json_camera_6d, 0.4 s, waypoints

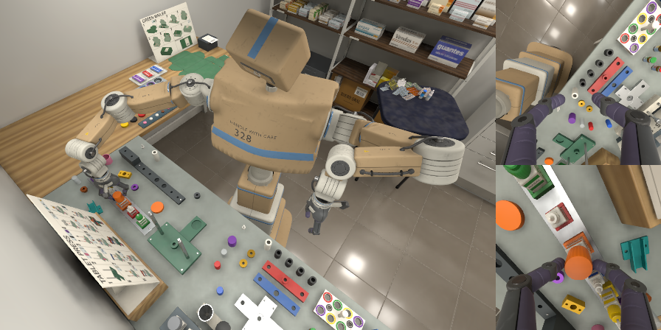R -579 135 1107, -3 60 80, -95 23 -21, 38, tips 0 -27 146, 0 28 146. L 208 193 842, -4 61 79, 4 80 -61, 37, tips 0 27 146, 0 -27 147. Base. Camera 1081, 4 -60 -80
{"right": {"position": [-0.579, 0.135, 1.107], "rotation": [0.304, 0.768, -0.564, -0.952, 0.225, -0.206], "gripper": 0.038, "thumb": [0.000, -0.027, 0.146], "index": [0.000, 0.028, 0.146]}, "left": {"position": [0.208, 0.193, 0.842], "rotation": [0.999, -0.006, 0.052, 0.036, 0.795, -0.605], "gripper": 0.037, "thumb": [0.000, 0.027, 0.146], "index": [0.000, -0.027, 0.147]}, "base": [0.000, 0.000, 0.000]}

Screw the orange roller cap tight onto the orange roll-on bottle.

{"right": {"position": [-0.579, 0.134, 1.107], "rotation": [0.943, 0.282, -0.176, -0.331, 0.748, -0.575], "gripper": 0.042, "thumb": [0.000, -0.030, 0.146], "index": [0.000, 0.030, 0.146]}, "left": {"position": [0.208, 0.193, 0.842], "rotation": [0.999, -0.004, 0.054, 0.036, 0.796, -0.604], "gripper": 0.037, "thumb": [0.000, 0.027, 0.146], "index": [0.000, -0.027, 0.147]}, "base": [0.000, 0.000, 0.000]}
